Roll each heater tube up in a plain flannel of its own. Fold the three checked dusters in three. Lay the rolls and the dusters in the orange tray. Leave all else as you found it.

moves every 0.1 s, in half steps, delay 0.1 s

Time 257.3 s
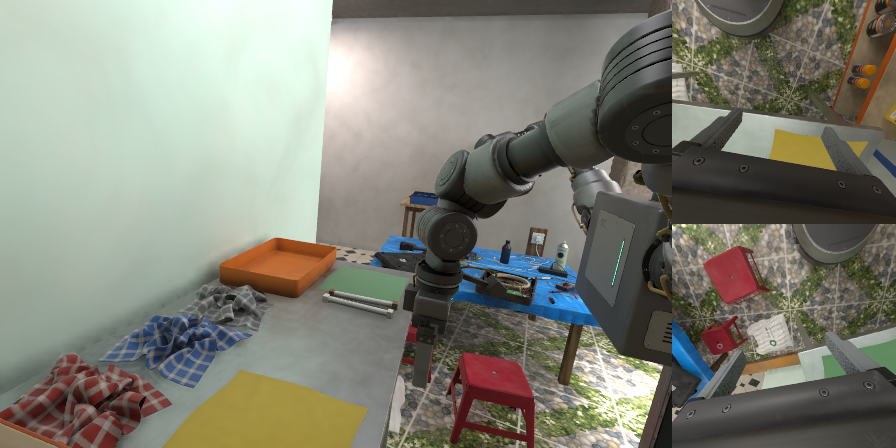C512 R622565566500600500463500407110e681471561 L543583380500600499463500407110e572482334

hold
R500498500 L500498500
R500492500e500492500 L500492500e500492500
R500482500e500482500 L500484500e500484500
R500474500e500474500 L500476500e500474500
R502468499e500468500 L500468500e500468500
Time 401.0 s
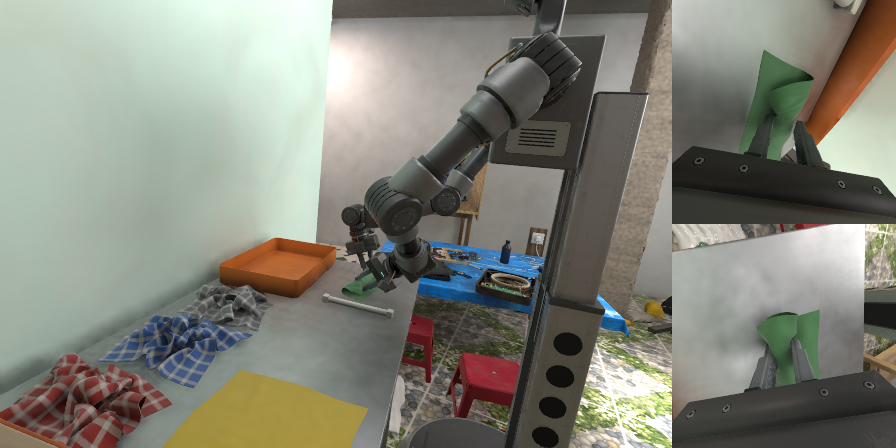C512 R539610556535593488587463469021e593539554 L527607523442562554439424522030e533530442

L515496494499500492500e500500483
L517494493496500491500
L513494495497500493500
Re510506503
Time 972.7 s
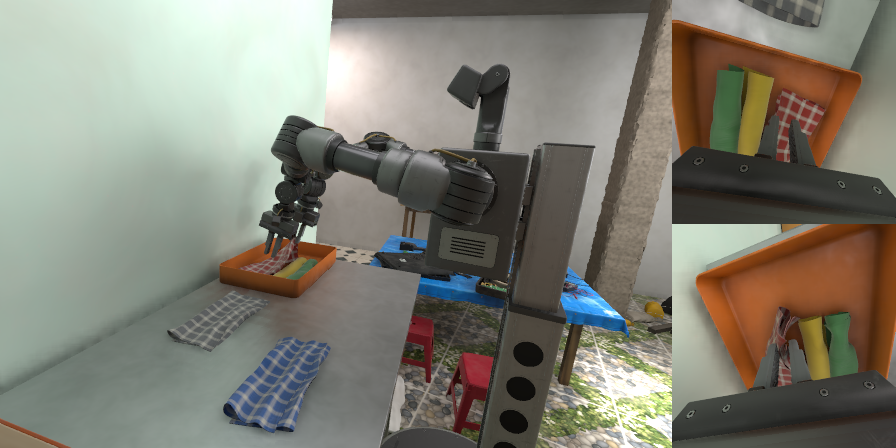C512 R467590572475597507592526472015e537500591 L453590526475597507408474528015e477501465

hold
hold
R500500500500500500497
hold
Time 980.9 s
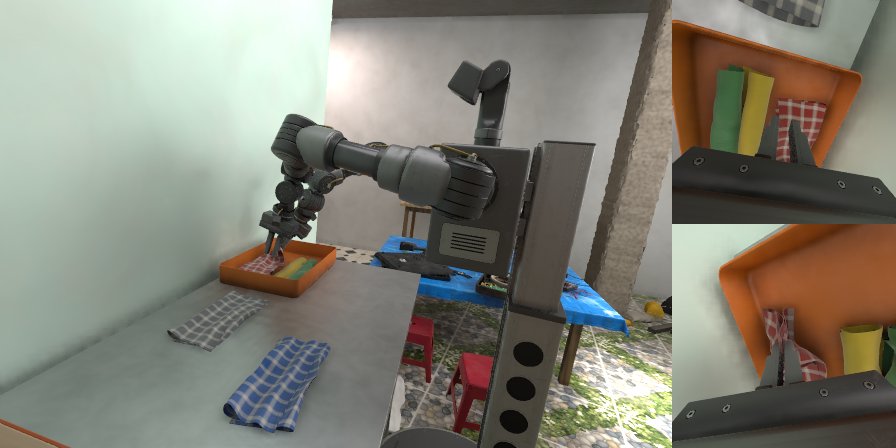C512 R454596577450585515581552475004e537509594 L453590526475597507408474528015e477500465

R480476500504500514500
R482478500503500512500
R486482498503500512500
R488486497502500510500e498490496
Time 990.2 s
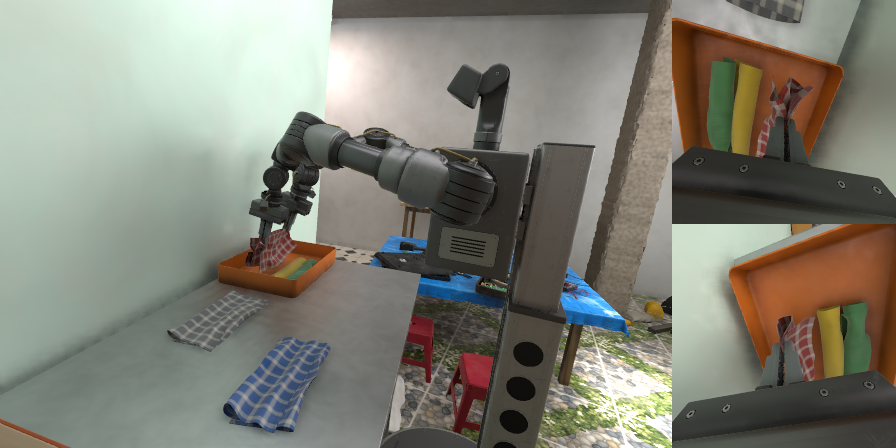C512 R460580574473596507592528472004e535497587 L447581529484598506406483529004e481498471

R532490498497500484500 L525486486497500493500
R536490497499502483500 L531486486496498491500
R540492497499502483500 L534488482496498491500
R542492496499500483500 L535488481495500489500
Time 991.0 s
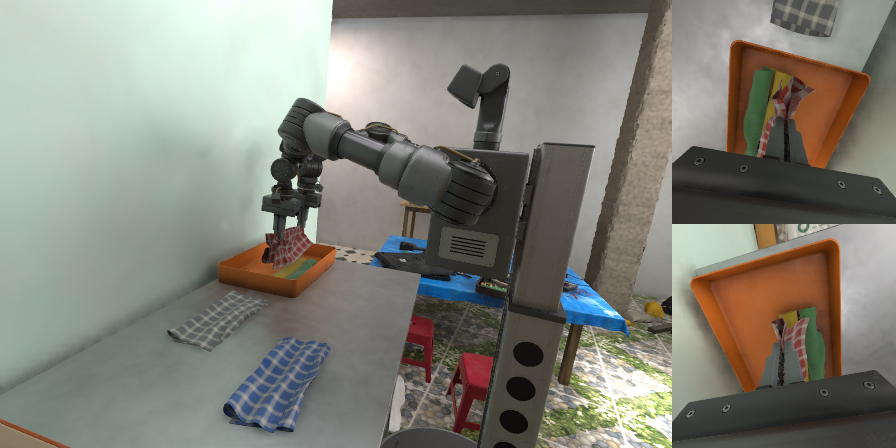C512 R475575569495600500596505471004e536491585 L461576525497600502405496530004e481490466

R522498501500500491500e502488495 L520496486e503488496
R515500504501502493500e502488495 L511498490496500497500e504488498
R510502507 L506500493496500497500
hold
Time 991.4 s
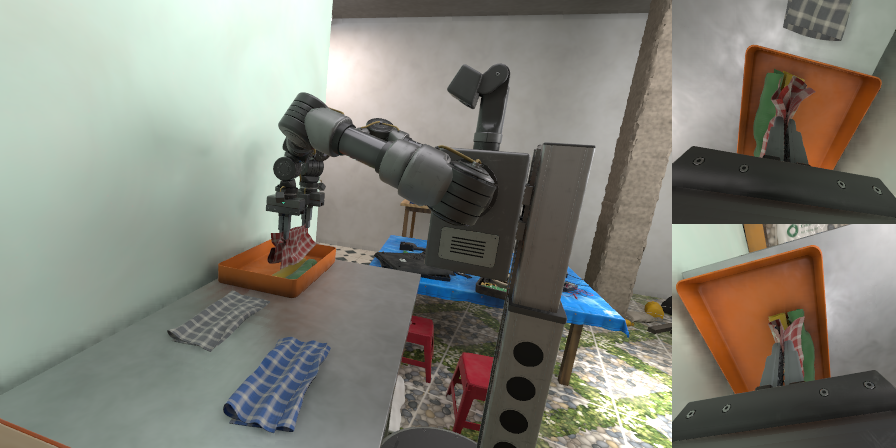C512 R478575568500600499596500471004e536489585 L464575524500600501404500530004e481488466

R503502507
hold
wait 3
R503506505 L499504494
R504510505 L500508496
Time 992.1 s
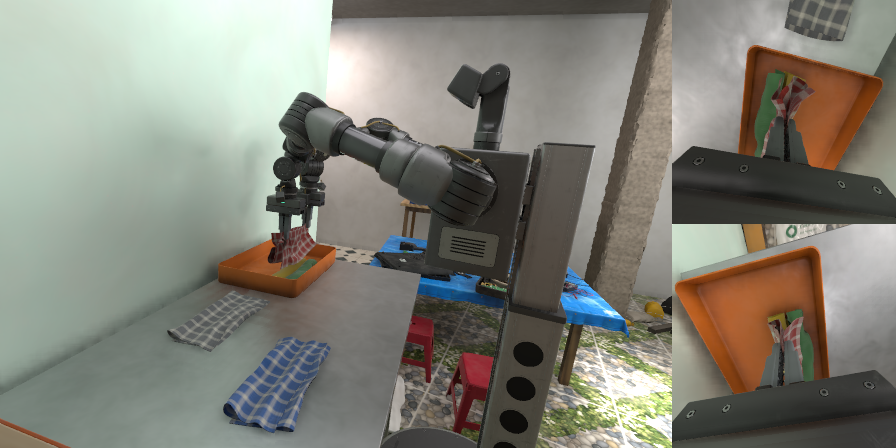C512 R478575568500600499596500471004e536489585 L464575524500600500404500530004e481488466

R505514502503500496500 L504512498
R504516500 L504516500499500498500
R504518498 L504518500498500496500
R504518498 L502518499
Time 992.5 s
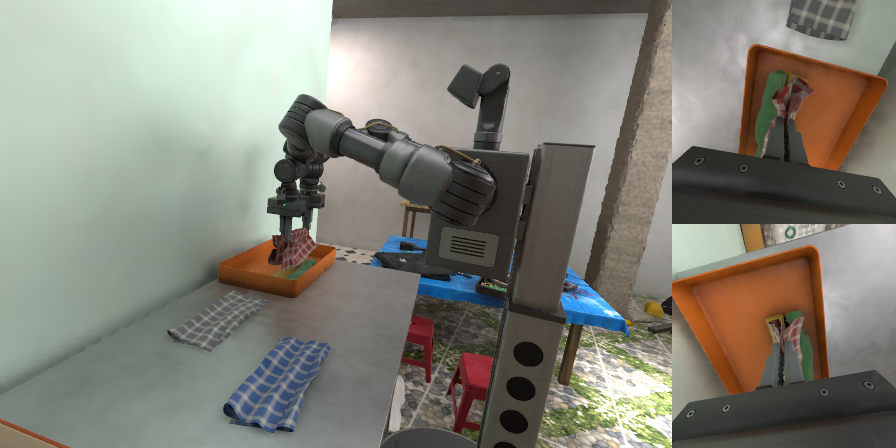C512 R478577568501600499596499471004e535491584 L465578524501600500404501529004e481490467

R500516500 L500514500
R495514503 L496512502
R490512502 L490512502501500502500
R486512504 L486512504
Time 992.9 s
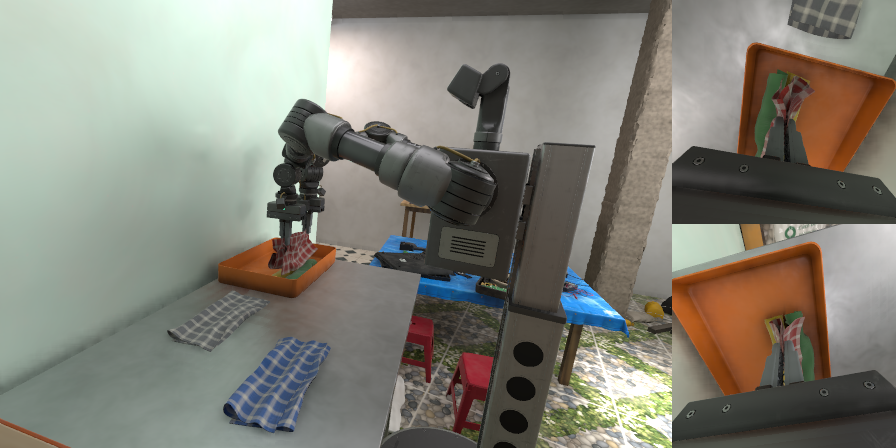C512 R478581568501600500596499471004e534493583 L465581524502600500404502529004e481492468

R485510505501500502500 L482510504501500502500
R483510506 L481510507
R480510509501500502500 L481510507499500503500
R477510508502500504500 L478510506500500504500
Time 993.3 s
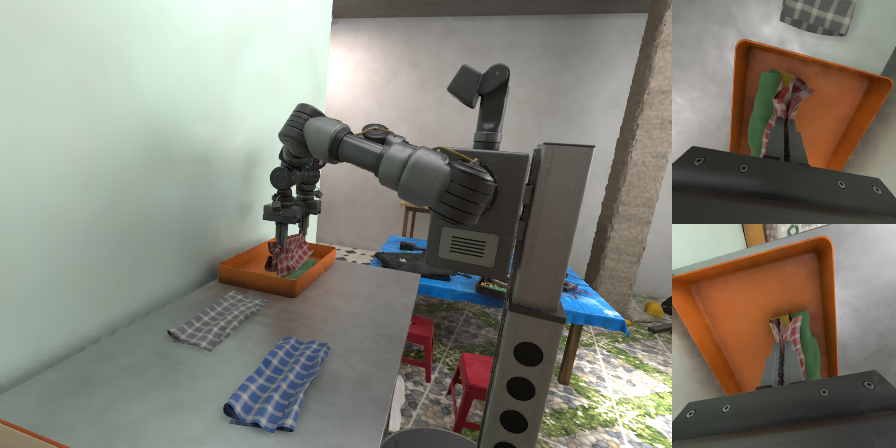C512 R474583569500600500596500471004e532495581 L461583525500600500404500529004e482495470

R473508508502500504500 L473508508502500504500
R471508509502500504500 L468508508502500504500
R469508510503500505500 L468508508503500505500
R469510510503500505500 L469508510503500505500
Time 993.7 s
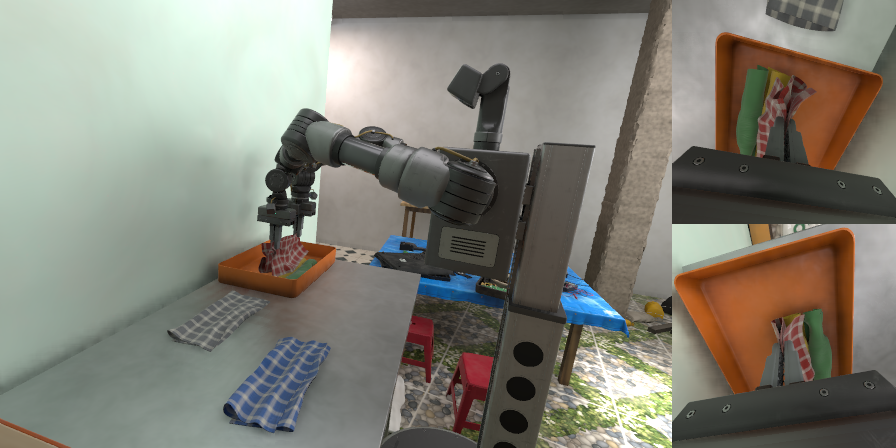C512 R469585570498600501596502471004e530497578 L456585527498600501404498529004e482497472

R469510510503500505500 L469510510501500506500
R471512509503500505500 L471512509501500506500
R476514509503500505500 L475512507501500506500
R478516506503500505500 L478514506503500505500
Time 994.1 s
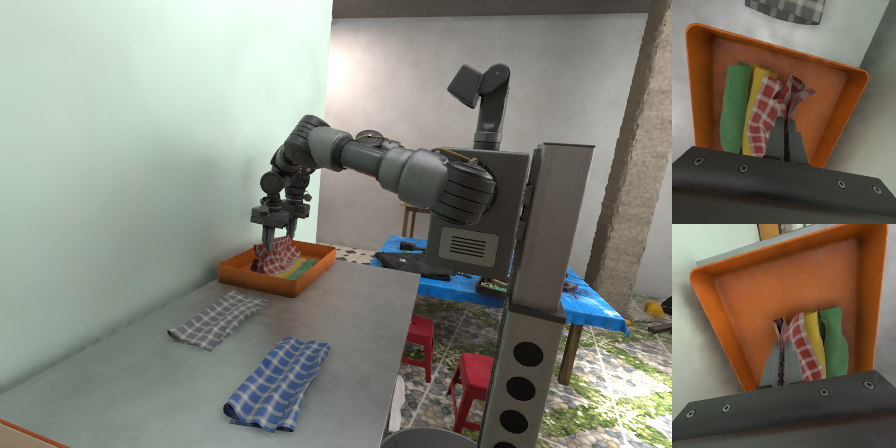C512 R462587573493600502595507471004e527502573 L449587529493600502405493529004e484501476

R478518506503500505500 L480518505503500505500
R481520507501500506500 L480520505503500505500
R483522506501500506500 L480522505501500506500
R483522506503500505500 L483522506501500506500
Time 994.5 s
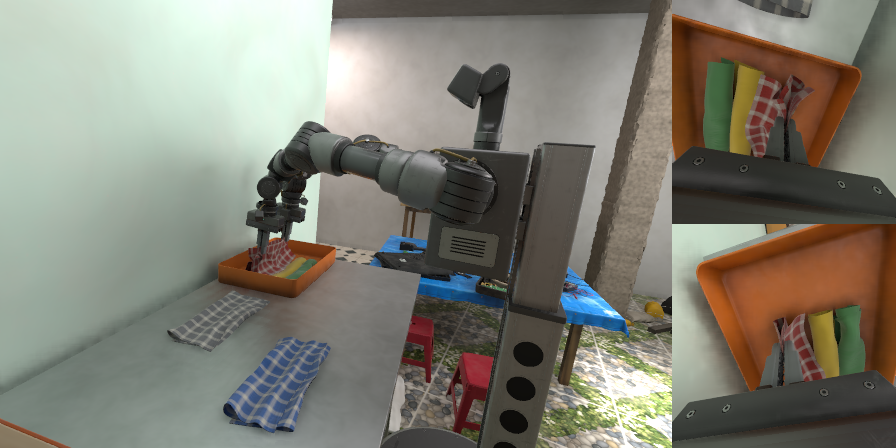C512 R458591574490599503595511471004e526505572 L445591530490599503405489529004e484504477

R485522505503500505500 L485522505503500507500
R485522505503500505500 L484522503503500505500
R485520505503500505500 L486522502503500505500
R487522506503500505500 L487522506501500506500
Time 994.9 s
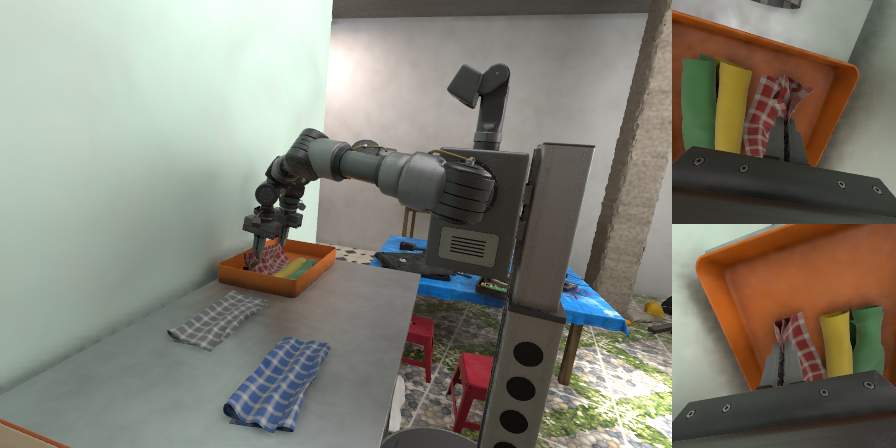C512 R454596575485599505595515471004e525511570 L441596531486599505405485529004e484509479

R487524506503500505500 L486522504501500506500
R487524506503502505500 L486524504e502532508
R486524504500500504500 L486524504502500504500e501534506
R488522503502500504500 L488522503503500505500e499528503
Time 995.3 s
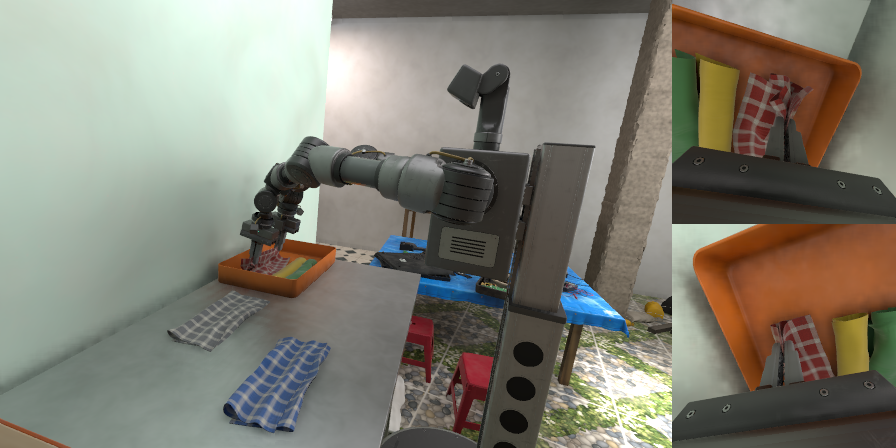C512 R451602576482598506594519471004e525516569 L438602532482598505406481529004e485515480

R488518503502500504500 L490518502e502518504
R492518502502500504500 L492518502502500504500
R495516503502500504500 L495514503
R495508503 L494506501
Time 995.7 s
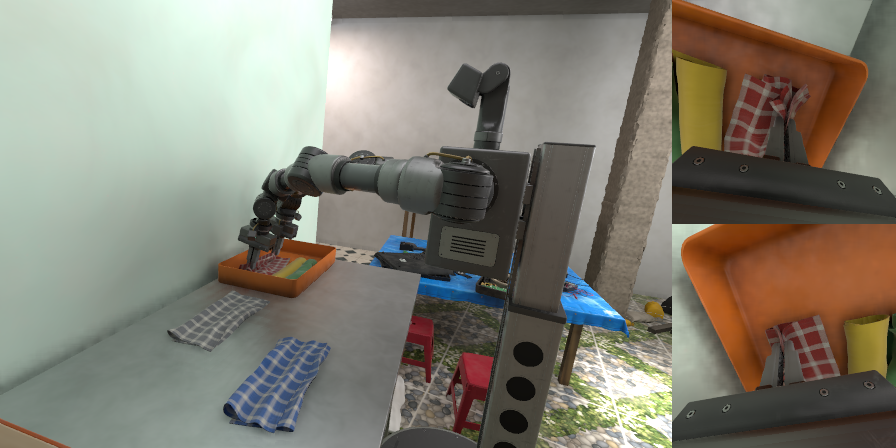C512 R449605576479598506593522472004e524519567 L436606533479598507407478529004e485519481

L498504501
hold
hold
hold
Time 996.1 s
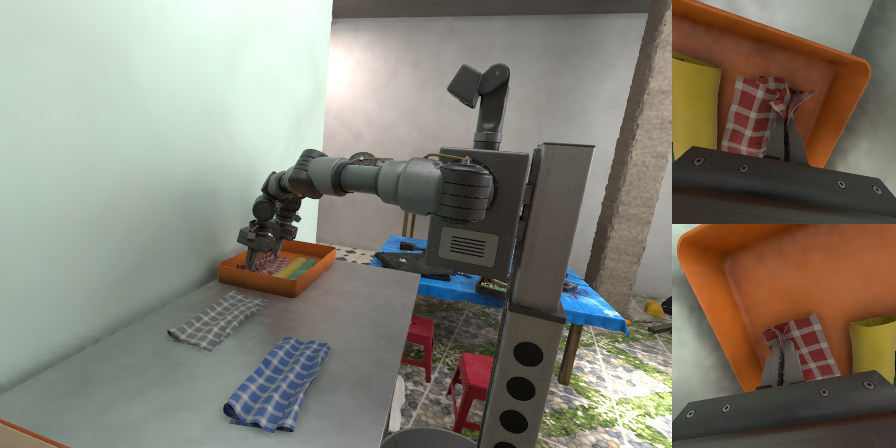C512 R449606577479597507593522472004e524520567 L435606533479598507407478529004e486519481

hold
R504492498 L504492498
R508482498499500498500 L507484497499500498500
R512470497497500495500 L513470494498500496500
R517464494498500492500 L517462494497500493500
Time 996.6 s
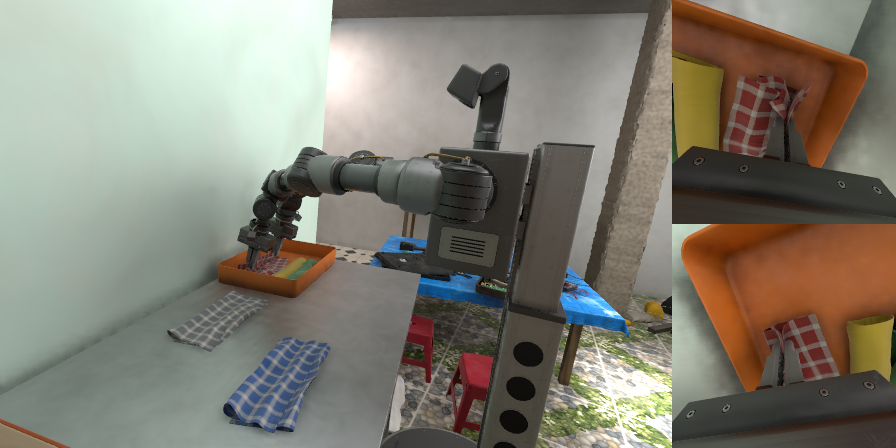C512 R450604576480598506594521472004e524517569 L436604533480598507407479529004e485516480

R519458493498500492500 L517458494497500493500
R522458494498500492500 L521460493497500493500
R522460494498500492500 L521460493497500493500
R523462493497500493500 L523460492498500492500
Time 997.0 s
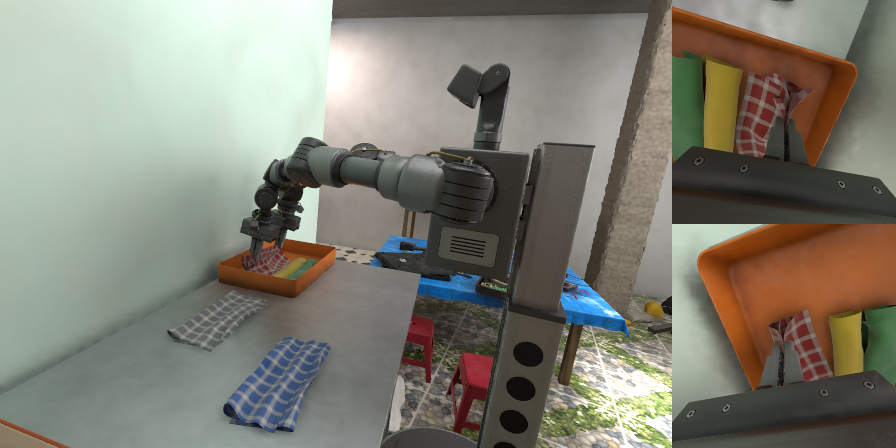C512 R454595575485599505595516471004e525510570 L440596531485599504406484529004e484510479

R525462493497500493500 L525460493498500492500
R525462493498500492500 L527462492498500490500
R527466492498500492500 L527466492496500491500
R527468492498500492500 L524470491497500493500
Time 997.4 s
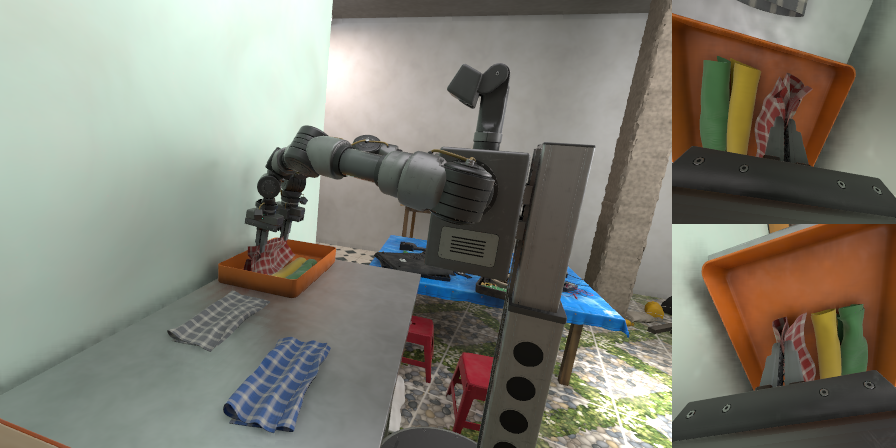C512 R458588574490599503595511471004e526504572 L445588530490599503405490529004e484505477

R526474494498500492500 L524474491497500495500
R523478493497500493500 L524478491497500495500
R525480493497500495500 L523480492499500494500
R523480493500500496500 L525480493e497474488
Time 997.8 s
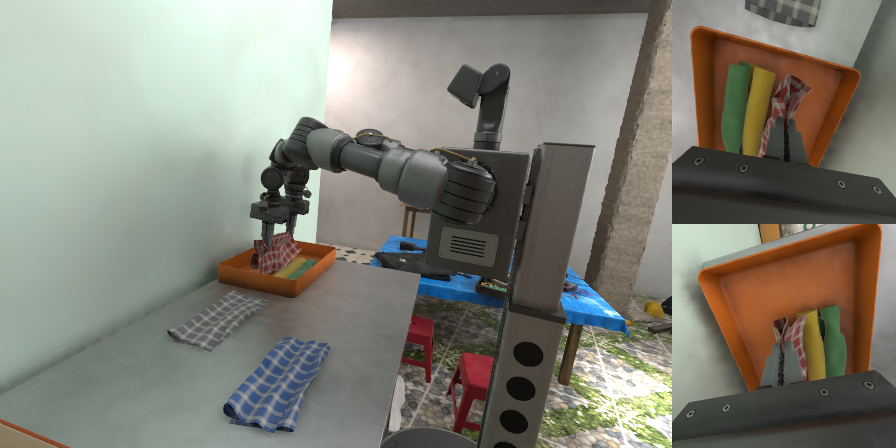C512 R463583572495600501596505471004e528499574 L450583528494600501405494529004e483500475

R523482493500500496500 L523482493498500496500e500470487
R523486493497500495500 L523484492497500495500e503474492
R519490493497500495500 L519490493
R515496495499502494500 L515494495497500495500
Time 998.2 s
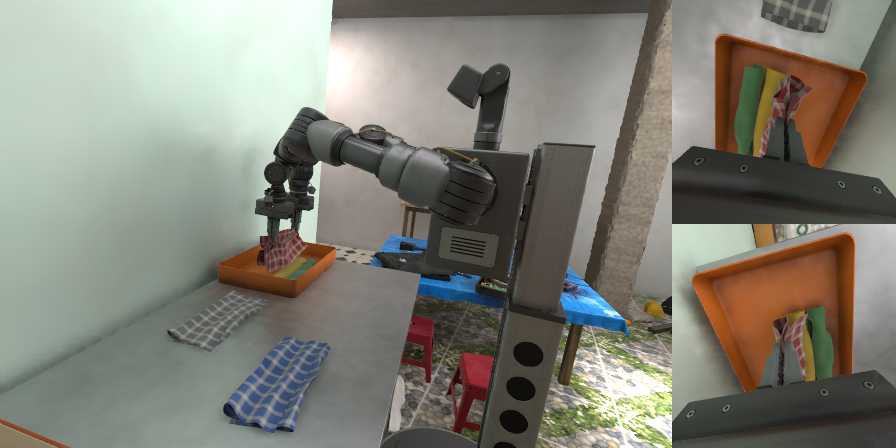C512 R469579571498600500596502471004e530495577 L455578527498600501404498529004e483494472

R514504496499500494500 L513504494497500493500
R512510497498500492500 L511510495498500492500
R511518499498500492500 L510518498498500492500
R506522499497500495500 L505522497497500495500
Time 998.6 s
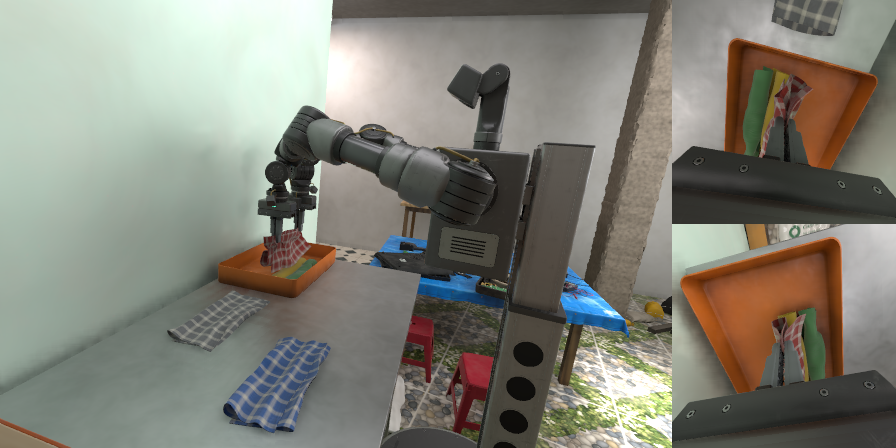C512 R471579570502600500596498471004e530495577 L458579526502600499404502529004e483495472

R502524499498500496500 L502524499498500496500
R500522500 L498522501
R498522501 L497522499
R496520502 L496520500
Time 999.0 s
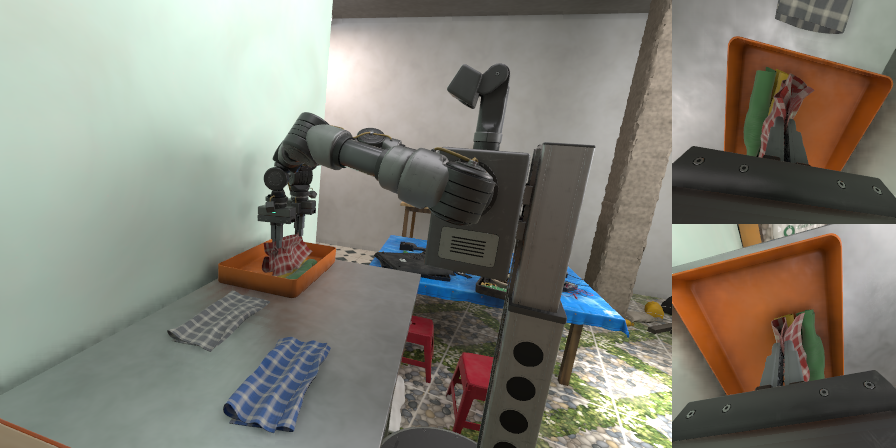C512 R472585570505600498596495471004e528500575 L458585526505600498404506529004e483500474

R491520504 L490520502
R487518506 L488518503
R486514504 L486514504
R488510503 L488510503
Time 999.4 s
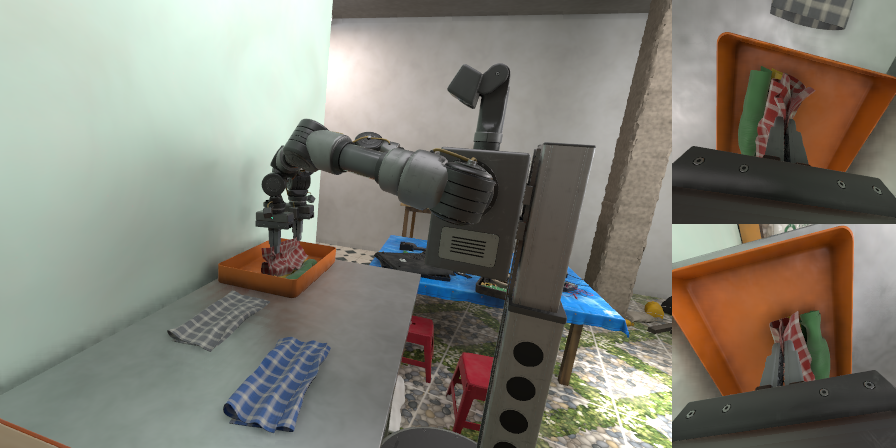C512 R470589570505600498596495471004e527504572 L456589527505600498404506529004e484503476

L494504501
hold
hold
hold
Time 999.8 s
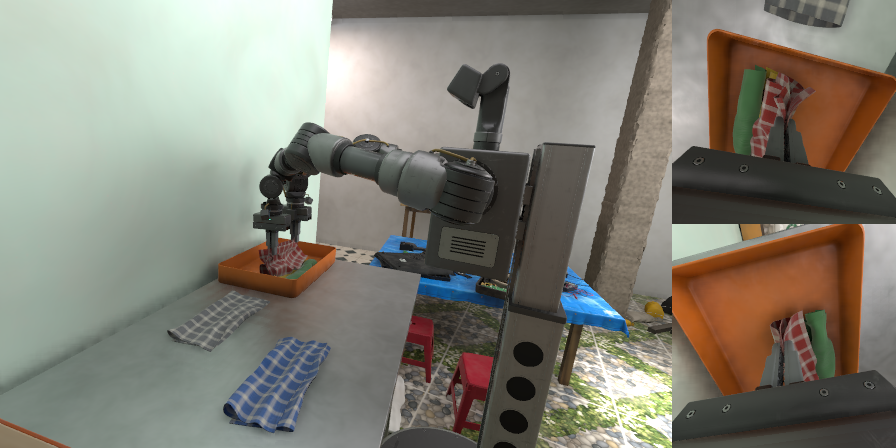C512 R468590571505600498596495471004e526505571 L455590527505600498404505529004e484504477

R500500500 L500500500
hold
R496502502 L496502500501500502500
R491504504501500502500 L490504502
R481508507502500504500 L482508504502500504500
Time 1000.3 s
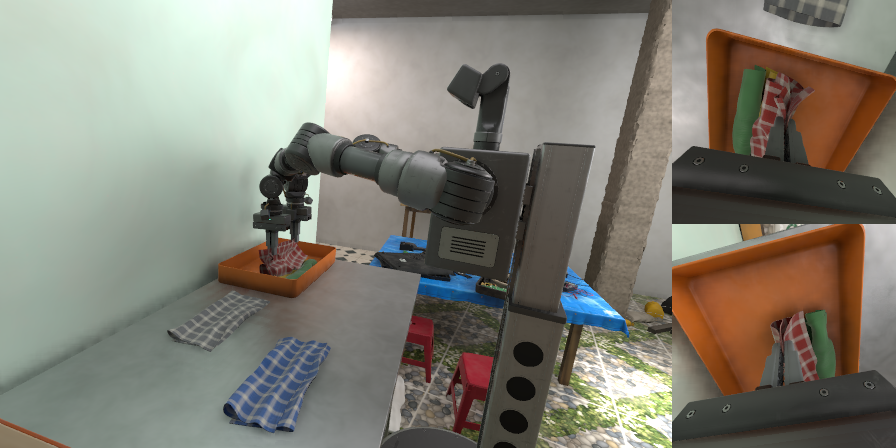C512 R468590571505600498596495471004e526505570 L454590527504600499404505529004e484504477

R473512508503500505500 L473512508501500506500
R471514509503500507500 L469514510502500508500
R471516509503500507500 L469514510502500508500
R473514508503500507500 L475514507502500508500
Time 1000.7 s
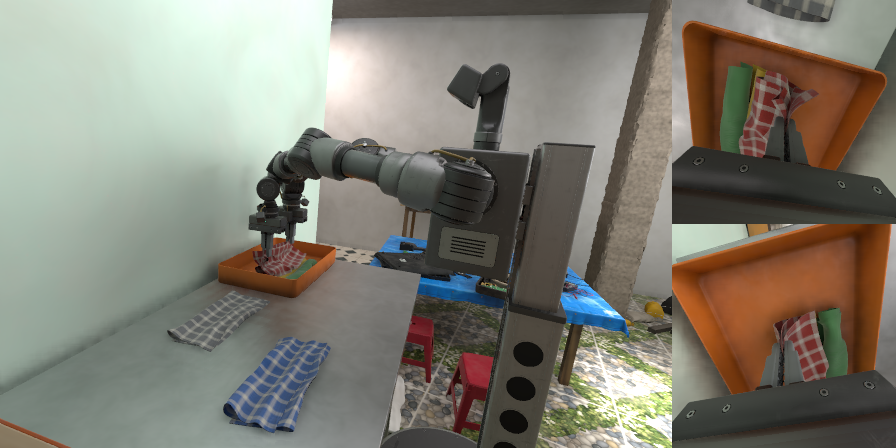C512 R462593573500600500596500471004e524510565 L449593529500600500404500529004e486508481

R477514508503500507500 L478514506503500507500
R481514507502500508500 L480512505503500507500
R483514506502500510500 L480514505502500508500
R483514506504500509500 L483514506502500508500
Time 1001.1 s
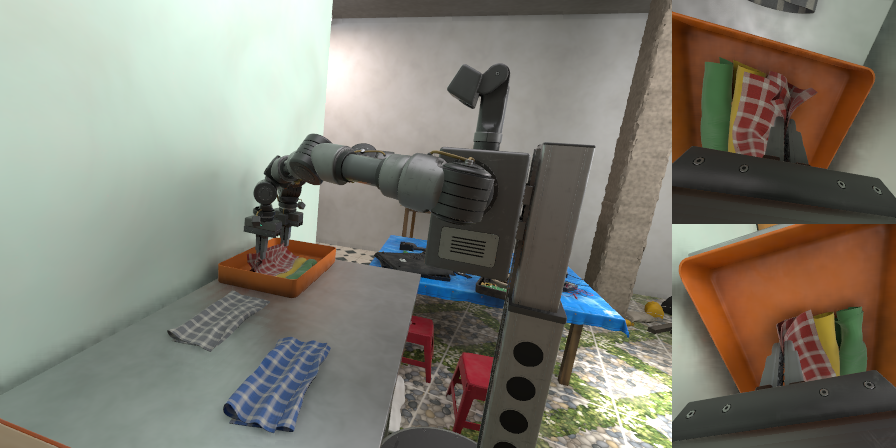C512 R458595574496600501596505471004e523513564 L444595530495600502404495529004e486510482

R485514505503500507500 L485514505503500507500
R485516505503500505500 L484514503503500507500
R485514505503500505500 L486514502503500505500
R486514504503500505500 L486514504501500506500
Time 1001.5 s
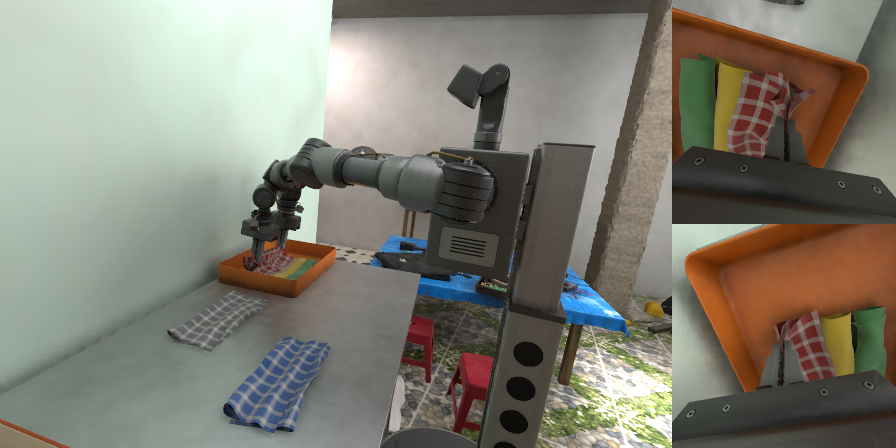C512 R454599575490599503595511471004e523517563 L440599531490599503405489529004e486514482

R489514505 L487514506
R489514505500500504500 L489512505500500504500
R488512503501500506500 L490512502503500505500
R490512502503500505500 L489514501503500505500
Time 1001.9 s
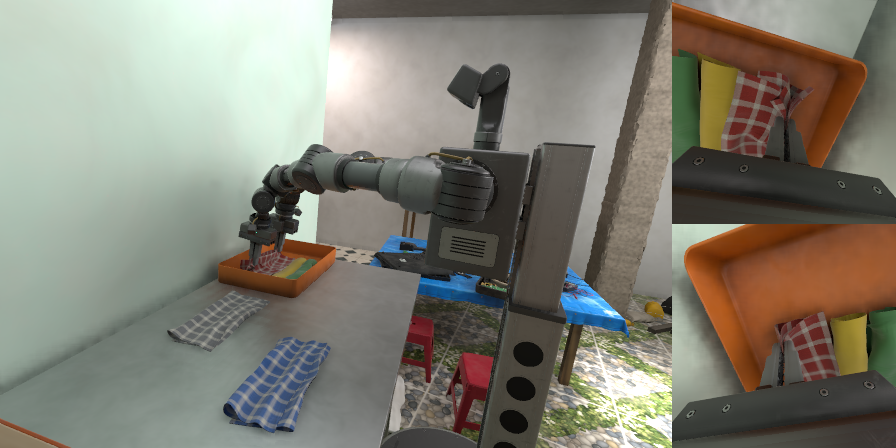C512 R451602576486599504595514471004e523520563 L438602532486599504405486529004e487517483

R492514502503500505500 L492514502503500505500
R493514503503500505500 L493514503503500505500
R493514503503500505500 L493512503503500505500
R493512503503500505500 L495512503500500504500
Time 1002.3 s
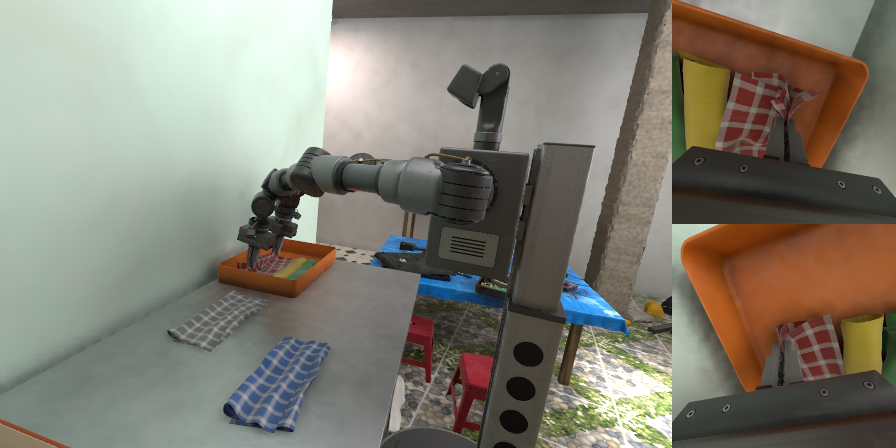C512 R450605576482598505594518471004e523522564 L436605533482598506406482529004e487519482

R496508502 L496508500500500504500
R498504501 L498504501
hold
hold
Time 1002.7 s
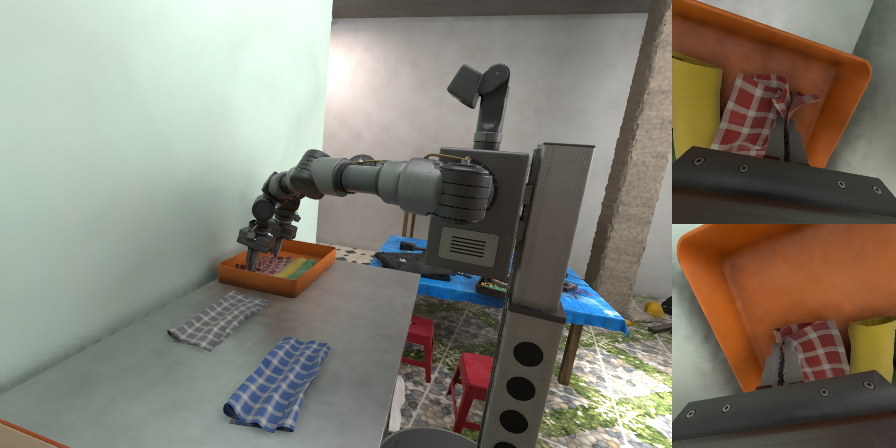C512 R449607577481598506594520472004e523522564 L435606533480598506406479528004e487520483

hold
hold
R498500501502500504510 L497500499501500502510
R496502502501500506513 L496502500502500504513
